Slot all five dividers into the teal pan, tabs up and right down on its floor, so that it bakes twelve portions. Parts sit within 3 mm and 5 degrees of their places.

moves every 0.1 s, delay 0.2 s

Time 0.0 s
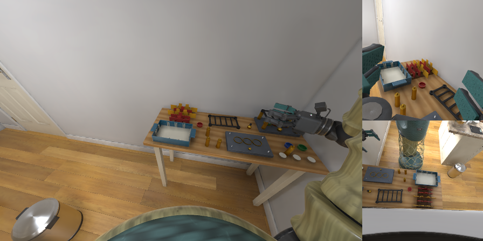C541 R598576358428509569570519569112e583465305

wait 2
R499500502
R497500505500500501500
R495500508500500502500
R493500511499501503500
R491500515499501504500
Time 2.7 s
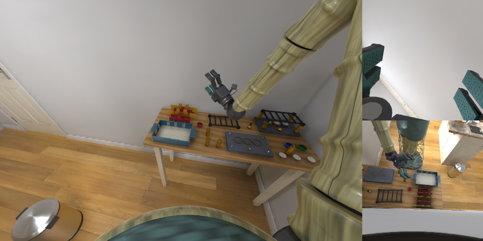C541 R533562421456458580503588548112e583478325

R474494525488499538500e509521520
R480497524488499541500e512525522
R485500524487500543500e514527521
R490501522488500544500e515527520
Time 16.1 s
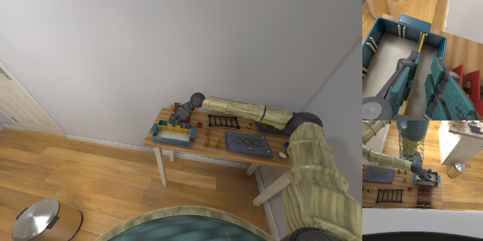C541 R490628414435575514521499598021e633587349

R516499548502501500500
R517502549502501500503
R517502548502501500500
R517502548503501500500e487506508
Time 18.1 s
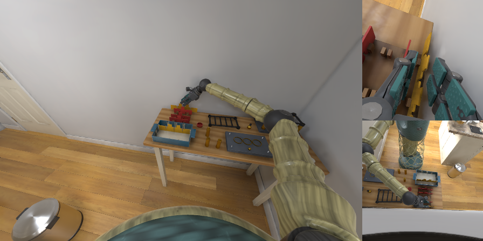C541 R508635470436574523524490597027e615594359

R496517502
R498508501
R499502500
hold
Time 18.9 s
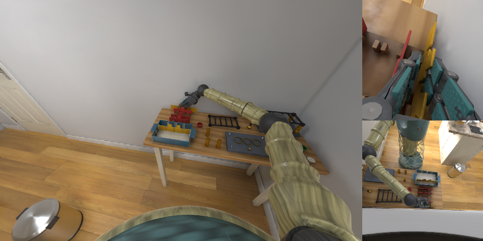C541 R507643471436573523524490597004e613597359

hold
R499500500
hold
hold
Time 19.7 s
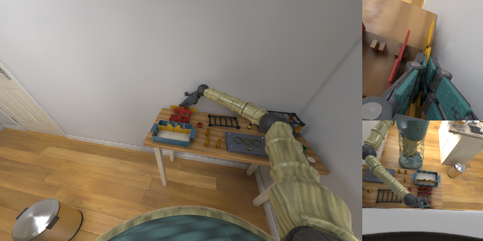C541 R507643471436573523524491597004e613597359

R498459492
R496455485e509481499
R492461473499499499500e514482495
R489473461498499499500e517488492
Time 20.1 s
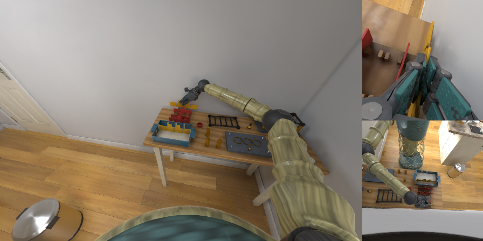C541 R506628468436573523524490597004e616590359

R486486453498499499500
R485497448497499498500
R485502446497499498500
R485502448497499499500
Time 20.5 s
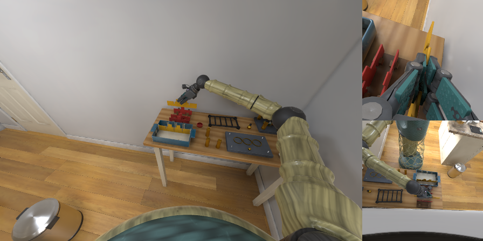C541 R500621449438576521523492597004e624586355

R485502447497499499500
R484502447496498498500e511498493
R484501447497498498500e506498496
R484502447497499498500e506497496
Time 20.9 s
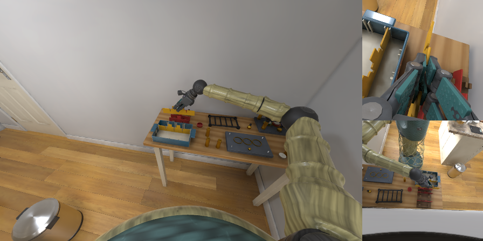C541 R494621426439577518522495597004e630583351

R485501447497499498500e504497497
R486502449497499498500
R487502458497499499500
R490501468
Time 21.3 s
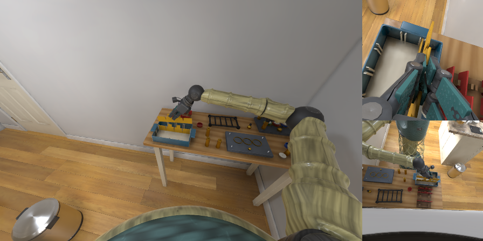C541 R487623402442580514521498598004e632582350

R495500483
hold
hold
R499500500
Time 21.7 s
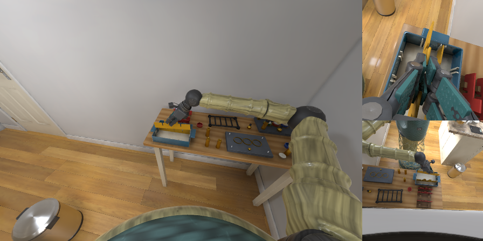C541 R485623395441580513521500598004e632581349

R499501499500500499500
R499508499
R498516500
R499520500
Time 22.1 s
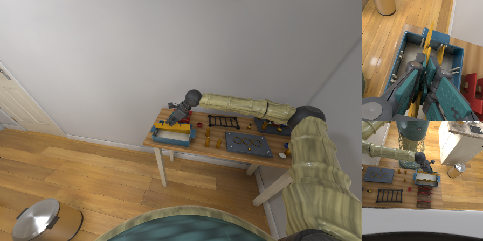C541 R485624395442581513521500598004e632581350

R500518500
R499512500
R498508499
R499508499501500503500
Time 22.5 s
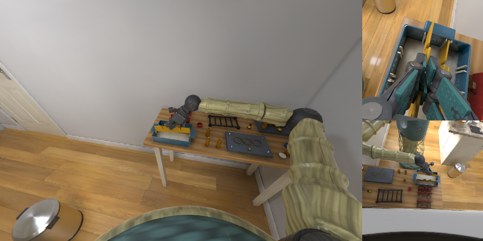C541 R484631396442580513521500598004e631584350

R501509499501500507500e511516491
R502513499501500507500
R502515499501500505500
R502515500501500503500
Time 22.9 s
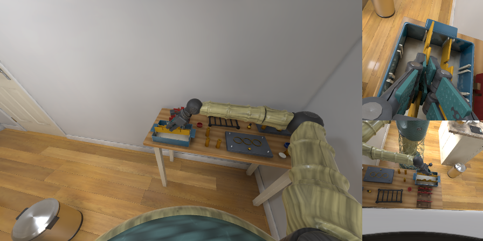C541 R484635395436576513521500598004e634589347

R501517499
R500516499
R500512500
R500506500
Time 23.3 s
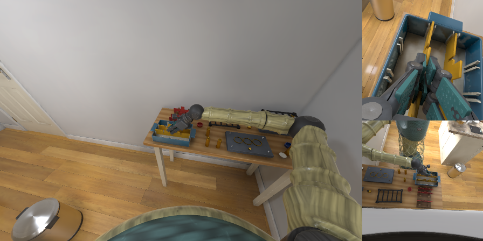C541 R485643395434574514521500598004e636592345

hold
hold
R500500500
R500499500500500500512
hold
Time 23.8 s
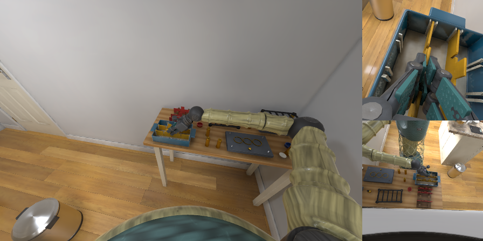C541 R485643395434574514520500598004e636593345

hold
hold
hold
hold
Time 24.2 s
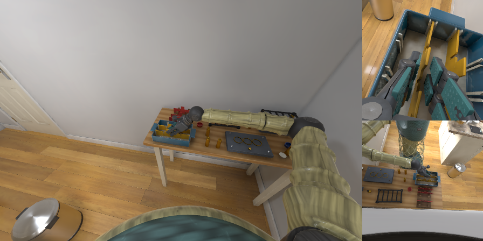C541 R485643395434574514520499598018e636593345

hold
R499489500
R500477502500500500503e501494500
R503466507
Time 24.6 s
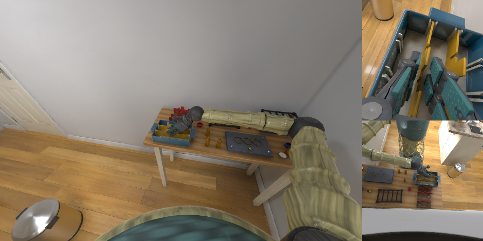C541 R485640395434574514521499598018e636592345

R506462513500501499504
R512470525
R517484535499501499500
R521495542499501499500e499499501
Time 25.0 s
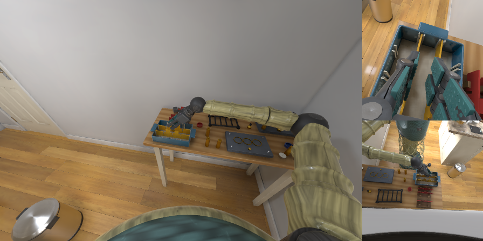C541 R488628401435574515521499598022e637586346

R521500544500501498503e497504502
R521502543500501498500
R519502540500501498500
R516503533
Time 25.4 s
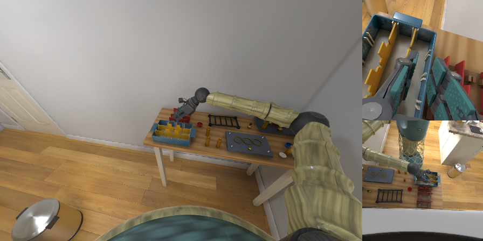C541 R498627419436576515522500597025e636587346

R512502525500501499500
R507501514
hold
hold
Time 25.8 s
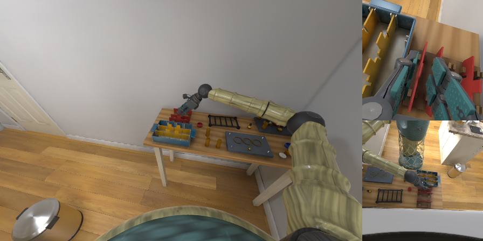C541 R503628431438577515523500597025e634587348

hold
R493510500
R486520500500501500495
R484524501
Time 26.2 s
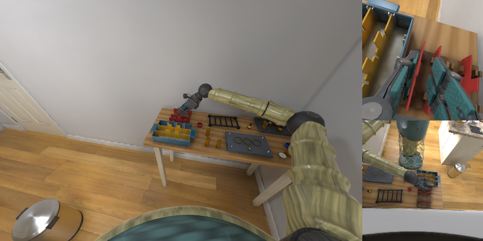C541 R502629431438577515524500597025e633587348

R487519502
R493510501
hold
hold
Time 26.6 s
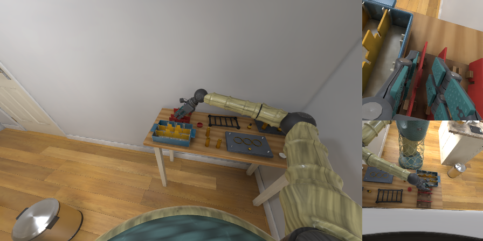C541 R497637431438577515524500597020e630590350

R500499500500500500480
R500500500
hold
hold
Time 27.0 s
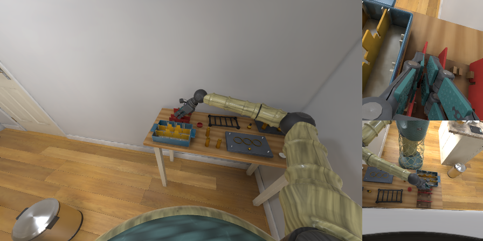C541 R497637431438577516524500597003e630590350

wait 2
R499488500
R499474499e500493501
R498459498500504499500
R495455495500508499500
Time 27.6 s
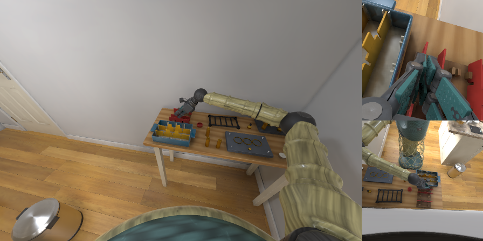C541 R497632431438577516524500597003e630588350

R492462493499513499500
R490477491499517499500
R490488491499518499500
R490494490498518499500
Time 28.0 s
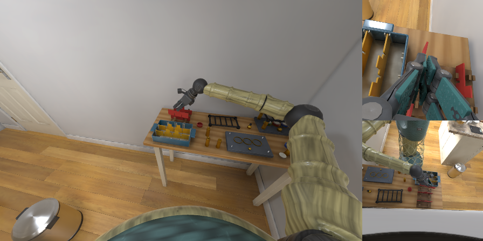C541 R494616429443578526542501591003e630578351

R490497490498518499500
R490500490499519499500e490493506
R490501490499519499500e489496507
R490501490498519499500e485495509
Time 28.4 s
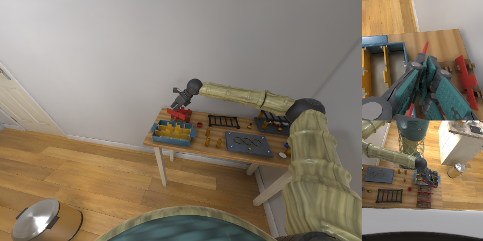C541 R490614425452579539565502576003e627572353

R490499490498519499500e483492510
R490502489498518498500e481495511
R490500490499518498500e481494511
R490501490499519499500e477496512
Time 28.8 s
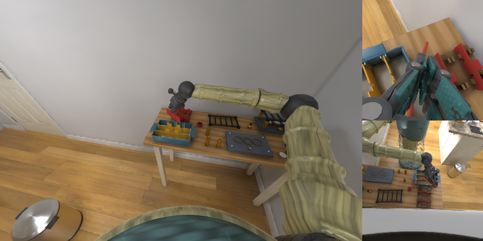C541 R486615420465581548583503556003e621571357

R490501489499519499500
R490500489498518499500
R490501489498518498500
R490501490498519498500
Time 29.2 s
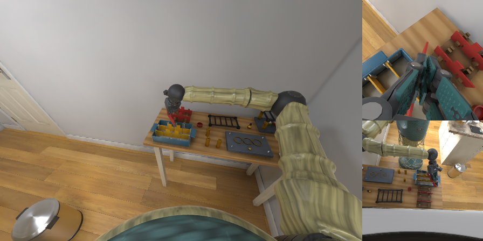C541 R482616416480582554595503531003e611569362

R491501490499519498500
R491501489499519499500
R490500489498518499500
R490500490498518499500e469501510
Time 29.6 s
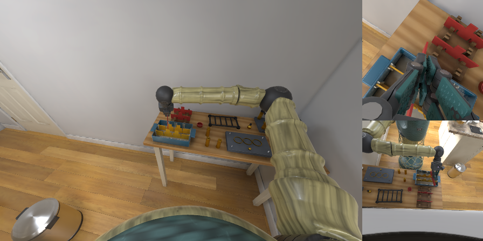C541 R478616411497583555600502503003e599566366

R492501492499515499500
R494501494499511499500
R497500496499506499500
hold
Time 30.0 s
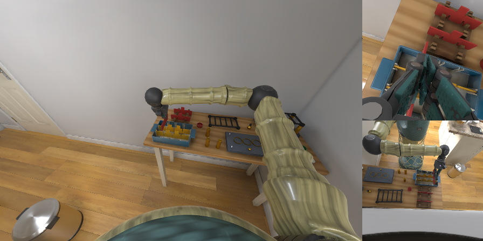C541 R474618408511585552598500480003e589568370

hold
hold
R499509499
R499518498
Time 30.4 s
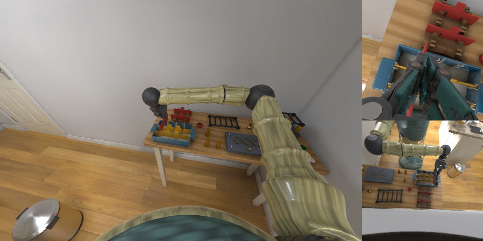C541 R474618407511585551598500479003e588567370

R499522499501500499500
R500519500
R500513500500500500500
R501508501
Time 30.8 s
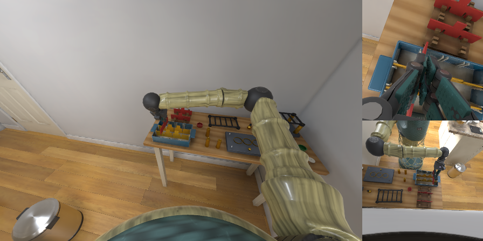C541 R474626407512585552598499479003e587571370

R500506499504500499500
R499508496509500498500
R498511494509500498500
R499514494507500499500
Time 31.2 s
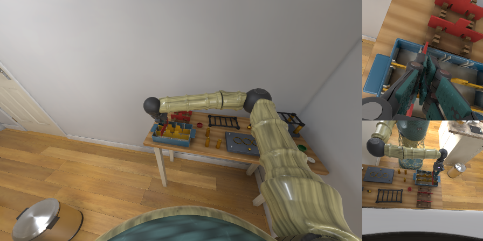C541 R474629407513581557598499479003e586572371

R499516496504500499500
R499517498
R499515499
R500512499e502510501
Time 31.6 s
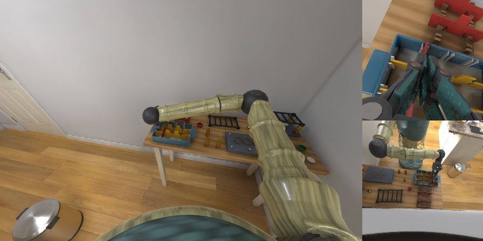C541 R474636405514577563598499479003e585575371

R500506499
R500503500
R500503500
hold
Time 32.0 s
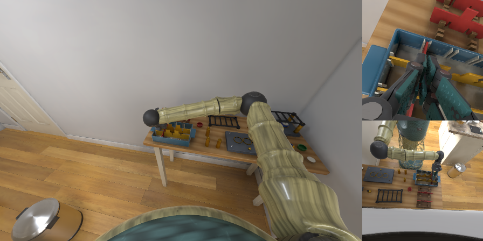C541 R473638405514577563598499479003e584576371

hold
R500501500
R500500500500500500510
R500499500
hold
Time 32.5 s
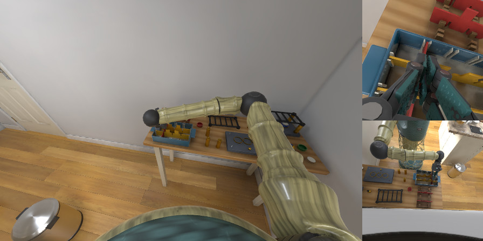C541 R474638405514577563598499479006e585576371

hold
hold
hold
hold
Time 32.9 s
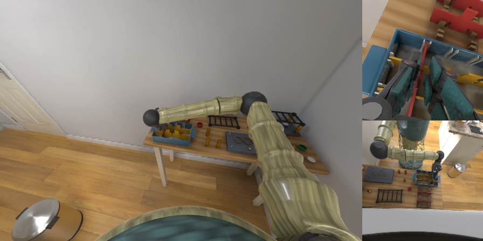C541 R474638405514577563598499479016e585576371

hold
hold
hold
hold
R501487501501498500500
